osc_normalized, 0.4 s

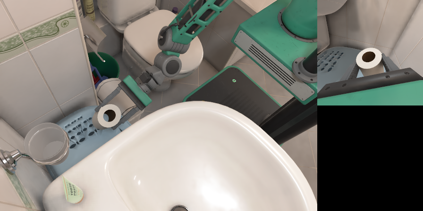R 246 655 645, 0 93 -36, 90 16 42, 67. Camera -53 802 1364, 28 -38 -88, -64 -76 12

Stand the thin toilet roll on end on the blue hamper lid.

[-0.151, 0.212, -0.039, -0.012, 0.447, -0.027, -0.13]
